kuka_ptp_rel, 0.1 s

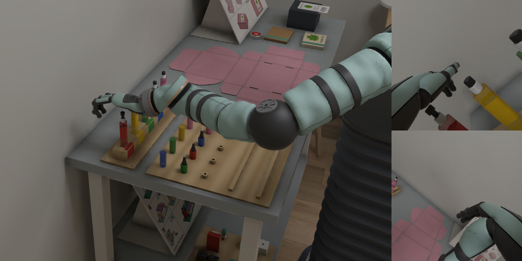R joints 116 76 -70 123 -123 106 -139, 418 -156 424, 0 0 -100, 100 0 0, 81, tips 13 -10 103, 18 89 104, 3 90 105. L joints 43 58 -49 81 15 -52 97, 645 397 82, 45 14 -88, -84 -27 -47, 0, tips 54 -81 67, 20 -68 88, 4 -71 93. Torso joints 272. Base. Camera -19 1213 765, 39 -73 -56, -87 -50 5

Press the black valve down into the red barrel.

R: PTP_REL {A1 0.06, A2 0.02, A3 0.03, A4 0.10, A5 0.01, A6 0.07, A7 0.05}
L: PTP_REL {A1 -0.44, A2 -0.41, A3 0.09, A4 -0.52, A5 -0.97, A6 0.52, A7 0.31}
